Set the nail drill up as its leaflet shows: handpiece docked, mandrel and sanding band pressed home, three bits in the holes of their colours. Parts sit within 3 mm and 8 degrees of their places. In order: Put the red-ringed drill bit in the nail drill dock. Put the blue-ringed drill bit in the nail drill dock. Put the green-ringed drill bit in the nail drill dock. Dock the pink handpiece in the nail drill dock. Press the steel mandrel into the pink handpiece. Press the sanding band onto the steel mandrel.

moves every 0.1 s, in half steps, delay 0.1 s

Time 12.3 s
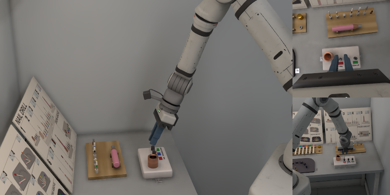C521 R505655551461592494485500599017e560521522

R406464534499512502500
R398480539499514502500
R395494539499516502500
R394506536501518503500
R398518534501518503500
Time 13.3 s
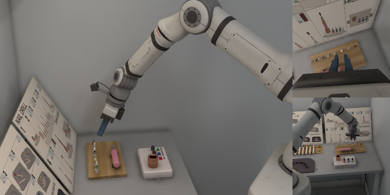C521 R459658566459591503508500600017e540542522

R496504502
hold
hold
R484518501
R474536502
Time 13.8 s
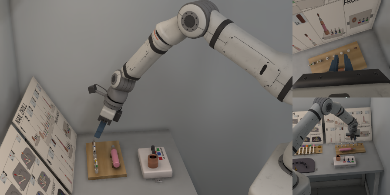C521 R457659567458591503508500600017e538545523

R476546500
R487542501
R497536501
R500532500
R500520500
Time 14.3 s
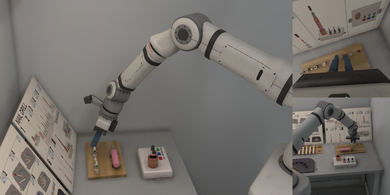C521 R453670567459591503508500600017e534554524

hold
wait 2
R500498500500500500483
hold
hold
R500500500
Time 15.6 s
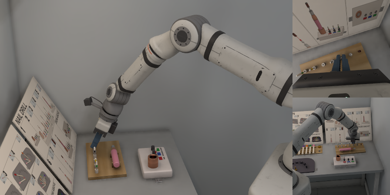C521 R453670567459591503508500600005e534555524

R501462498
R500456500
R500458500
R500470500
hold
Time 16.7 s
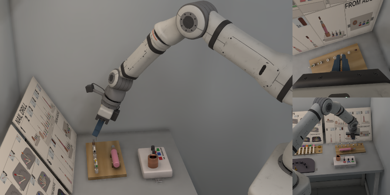C521 R457657566458591503507500600005e539543522

R601464485499484497500
R609472483499482497500
R611482480501482496500
R611492477501484496500
R609506476499486497500
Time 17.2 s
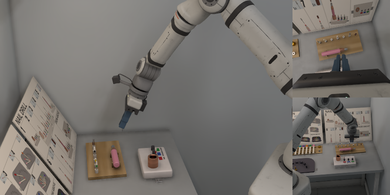C521 R483648563460592498494499600005e553526521

R606516476498488499500
R590526479498490499500
R567530483
R536538491499496497500
R514542497
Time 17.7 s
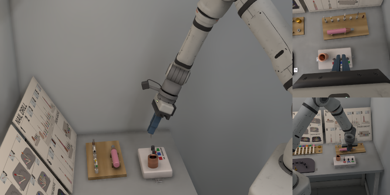C521 R507652558461592494484500599005e563520523

R500544500
R500538500
R500524500
hold
R500500500
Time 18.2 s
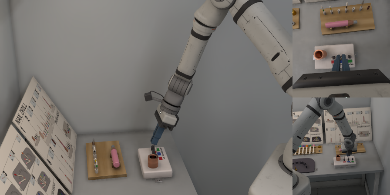C521 R508662557462592493483500599005e560526527

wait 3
R500502500
R501506498
R501508498
R501510498
R500510500
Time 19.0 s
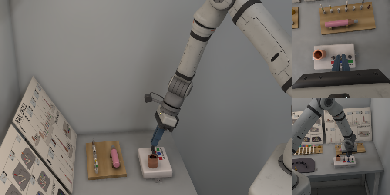C521 R508663557462592493483500599005e559526528

R500510500
R500510500
R500510500
R500512500
R500510500
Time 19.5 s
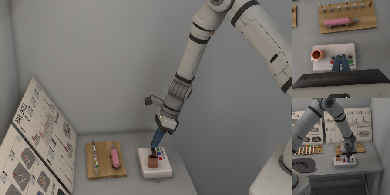C521 R508665557462592493483500599005e558528529

R500508500
hold
hold
R500500500
hold
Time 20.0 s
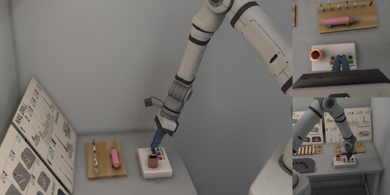C521 R508667557462592493483500599005e558529529

hold
hold
R500500500500500500512
hold
hold
hold
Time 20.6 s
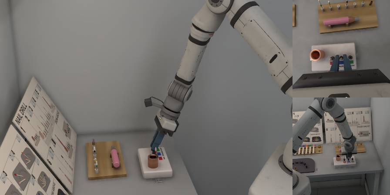C521 R508667557462592493483500599017e558529529

R500498500
R500482500
R500460500
R484440491500502500500
R464432482500504500500
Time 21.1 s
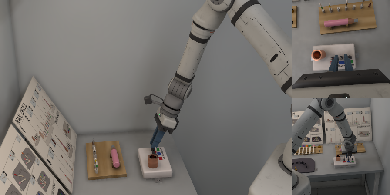C521 R508663557462592493483500599017e559527528

R437442471500508500500
R420456464500510500500
R409474459500514500500
R404486456501516503500
R405500451501518503500
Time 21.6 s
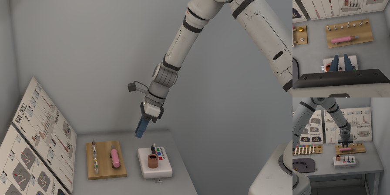C521 R492650550462592497491500600017e556520516

R408510451499518504500
R415524451499516504500
R424532455499514504500
R439534462501510503500
R455532474501506503500
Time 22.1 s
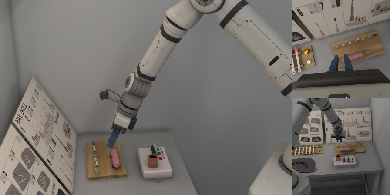C521 R470654537459591503506500600017e543526508

R476522486
R491508496
hold
hold
R486518503
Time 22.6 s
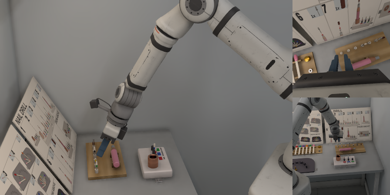C521 R464659533458591504508499600017e538531506

R473536503
R474546502
R486540500
R497536501
R499530502
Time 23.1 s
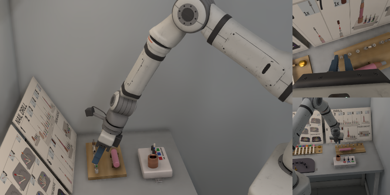C521 R459667533458591504508500600017e533538507

R500520500
hold
hold
hold
R500500500500500500483
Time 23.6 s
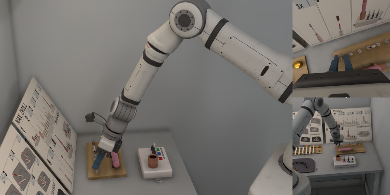C521 R459671534458591504508499600017e531541508

hold
hold
hold
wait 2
R500498500
R500490500
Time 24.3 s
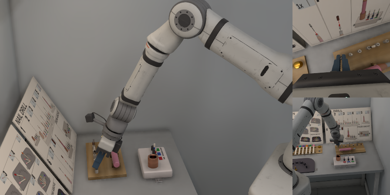C521 R459671534458591504508499600005e531541508

R500482500
R501470498
R500462500
R500454500
R502458501
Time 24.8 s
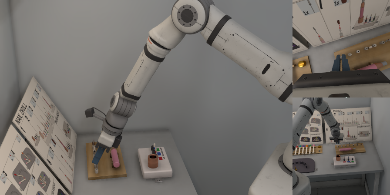C521 R459666534458591504508499600005e533537507

R500472500
hold
hold
hold
R518480513498498499500
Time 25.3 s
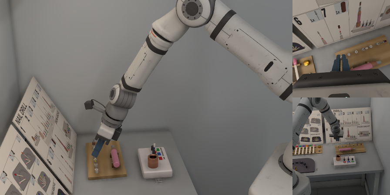C521 R459660534458591504508499600005e535534506

R537464528498496499500
R560452544501492498500
R573454553501488496500
R584462561501484496500
R592472564499482497500
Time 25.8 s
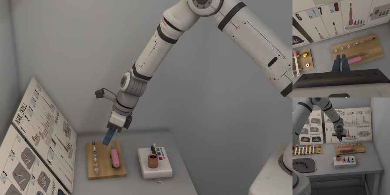C521 R470652541459591502503499600005e544526510

R596484562499482497500
R597492560499484497500
R597504557500486500500
R594514553500488500500
R581524544500492500500
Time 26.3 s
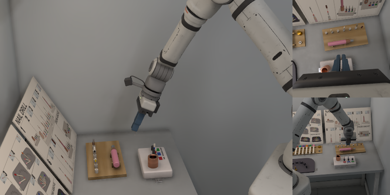C521 R494648558461592495488500599005e558521520

R564532534500496500500
R535538519
R514542507
R501542498
R500538500
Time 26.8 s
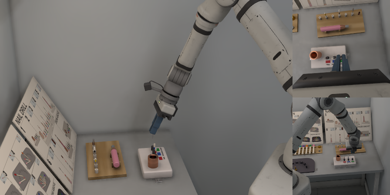C521 R507656565461592493484500599005e562525529

R500524500
R500510500
hold
hold
hold
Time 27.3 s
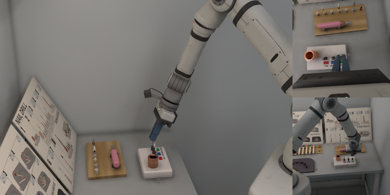C521 R507662565461592494484500599005e561529531

R501502498
R501506496
R499510497
R500510500
R500510500
R501512498
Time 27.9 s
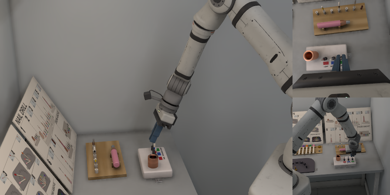C521 R507663565461592494484500599005e560529531

R501512498
R501512498
R500510500
R500510500
hold
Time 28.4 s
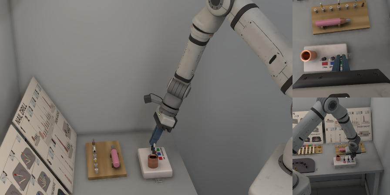C521 R507667565461592494484500599005e559532533

hold
R501502498500500500512
hold
hold
hold
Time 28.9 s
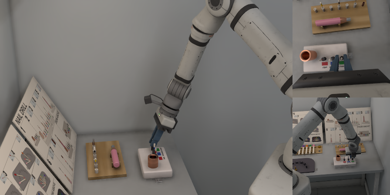C521 R507667564460592494484500599017e559532533

R500494500
R500472500
R497448501500496500500
R488440499501486498500
R477450498503474495500
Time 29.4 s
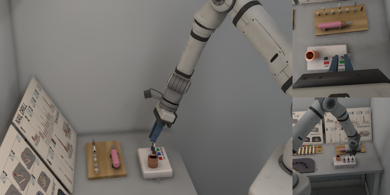C521 R507660565461592493482500598017e561529531

R470466498503466492500
R468478497502462494500
R471486497502460494500
R470490498502460497500
R470492498501462496500
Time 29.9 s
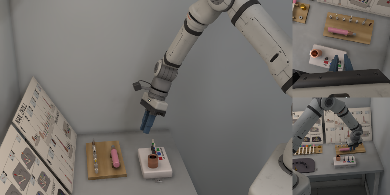C521 R499653564469594484452499588017e558527528

R471494497501462496500
R471496497499460497500
R473498496499460497500
R473498496498460499500
R473500496498460499500
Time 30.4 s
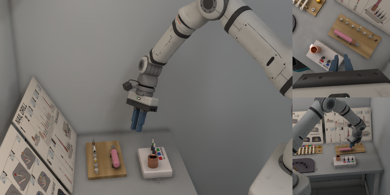C521 R492652563479595475424501565017e553533529

R473502496498460499500
R473502496497462501500
R472502495497462501500
R473504496497460501500
R473508496494460501500
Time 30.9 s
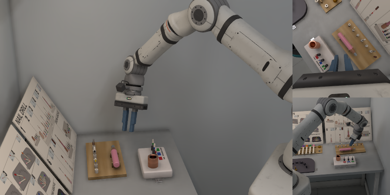C521 R485652562490594467406502535017e546542530

R473508496494460501500
R470510494493462503500
R470512494493462503500
R471516497492462502500
R471518497493464503500
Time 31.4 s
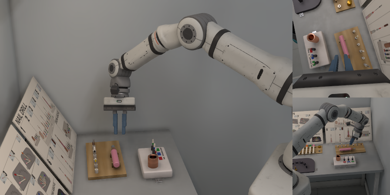C521 R477655561502592460400502500017e539555531

R475520495493470503500
R481518496494478501500
R490512498496488502500
R496504499499496502500
hold
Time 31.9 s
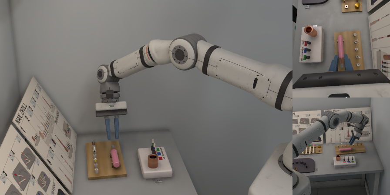C521 R472659560509590457402500480017e534570531

hold
R502512490500500500515
R506520477500502500500
R506524470
R505524475500502500500
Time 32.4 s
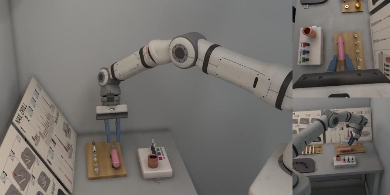C521 R473662557509590457402500480028e533569531

R505528482500502500500
R505530486
R503530492
R499530497
R500530500
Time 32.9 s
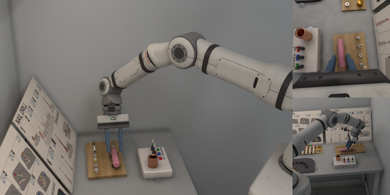C521 R474669553508590457402500481032e533569530

R500528500
R500518500
hold
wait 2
R500498500500500500468
hold
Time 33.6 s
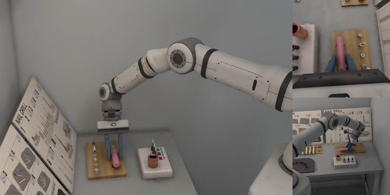C521 R474674553508590457402500481032e532573530

hold
R503500499
hold
hold
R500486500
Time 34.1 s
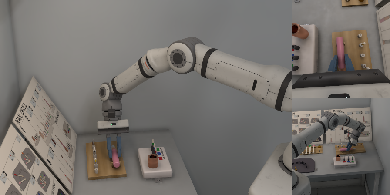C521 R474674553508590457402500481021e532573530

R500462500
R500442500
R500436500
R500452500
R500476500
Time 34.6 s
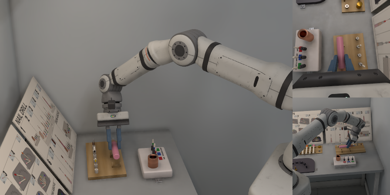C521 R474664554508590457402500481021e533566529

hold
hold
R507492497506504495500
R512486494512508486500
R517480490519510479500
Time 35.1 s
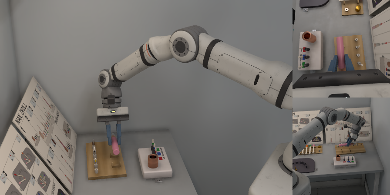C521 R474661553509590458402502482021e533563528

R520480489524512475500
R520480492527514475500
R520480492527514475500
R518482491528514478500
R517482493529514479500
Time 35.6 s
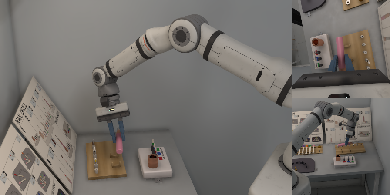C521 R479656551524594476403524496021e532554521

R517482493531514480500
R519484494531514480500
R517484493533514481500
R517486493533514481500
R517484493533514484500
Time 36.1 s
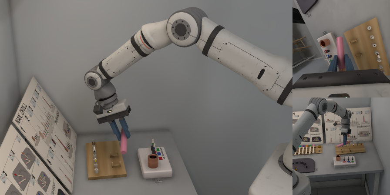C521 R484653550538592498409538517021e530548513

R517486493534514487500
R519484494535514488500
R517486493535512488500
R517486493535512488500
R517486493537512489500
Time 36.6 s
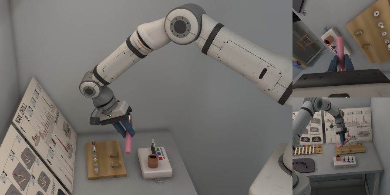C521 R488649548550584520417539540021e528545506

R518484491538510490500
R518484491537508492500
R520486489536508493500
R520490489538508495500
R519490486539508496500
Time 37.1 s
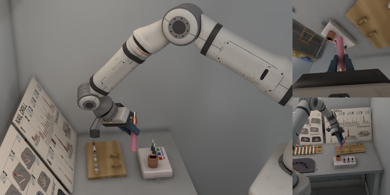C521 R493645546558570542424528559021e526544499

R521492488539506496500
R522494486538504497500
R522498486536504498500
R519502486530502499500
R514506490524502500500
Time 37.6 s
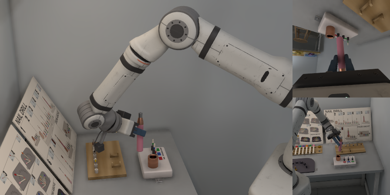C521 R498644543562551560428508569021e523545492

R509504494
hold
R500500500500500500500
R500500500
R503500499
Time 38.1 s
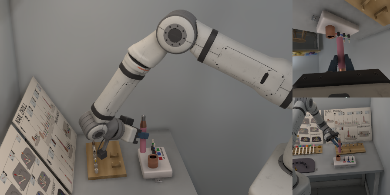C521 R500645542562544564428500570021e521547490

R516500494
R530500492
R537502489
R537502489
R527506492
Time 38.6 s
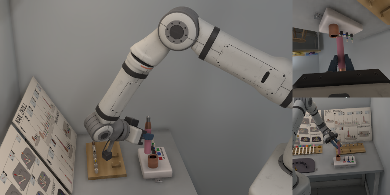C521 R505645540562544565428500569021e523544490

R516508494
R507506497
R503502499
hold
hold
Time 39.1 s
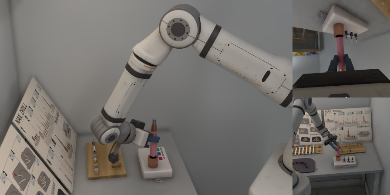C521 R509647539562544564428500570021e523543490

R500500500
R500504500
R500508500
R500510500
R500510500
R500510500
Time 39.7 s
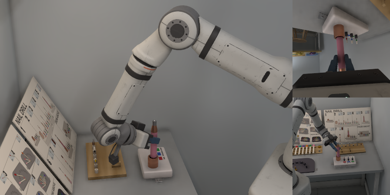C521 R509648539562544564428500570021e523544490

R502512501
R500510500
R502510501
R502510501
R502510501
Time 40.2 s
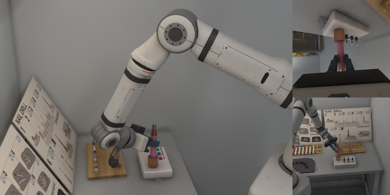C521 R509651539562545564428500570021e522547490

R502510501
R502510501
R502510501
R502510501
R502510501
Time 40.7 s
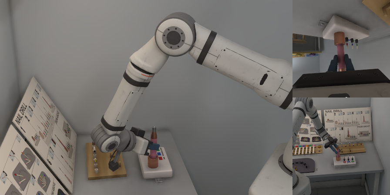C521 R509654539562545564428500570021e521549490

R502512501
R502512501
R502510501
hold
R502504501
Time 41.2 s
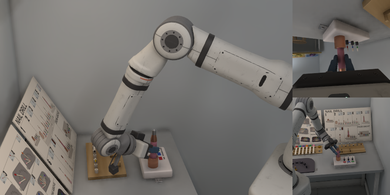C521 R509656539562544564428500570021e520551490

hold
hold
R500500500
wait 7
R500500500500500500511
hold
hold
hold
R498496496
